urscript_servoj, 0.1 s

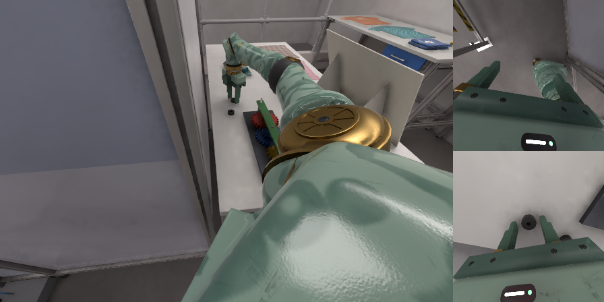R joints 74 72 -55 44 -139 110 -128, 441 -701 871, -2 -1 -100, -89 46 1, 46. L joints 2 132 0 118 144 -73 44, 410 389 999, 1 0 -100, 0 -100 0, 110. Torso joints 248. Base. Head -62 48. Camera 142 -70 1280, 31 -59 -74, -88 -47 0
servoj([1.2942, 1.2489, -0.9541, 0.7751, -2.4291, 1.9257, -2.2415]) # right
rq_move(149) # right
servoj([0.0292, 2.2997, 0.0065, 2.0680, 2.5198, -1.2757, 0.7737]) # left
rq_move(0) # left
set_torso([0.248])
set_base([0.000, 0.000, 0.0000])
set_head([-1.0827, 0.8385])

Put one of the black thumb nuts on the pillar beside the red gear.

servoj([1.2866, 1.2473, -0.9515, 0.7725, -2.4234, 1.9163, -2.2378]) # right
set_base([0.000, 0.000, 0.0004])
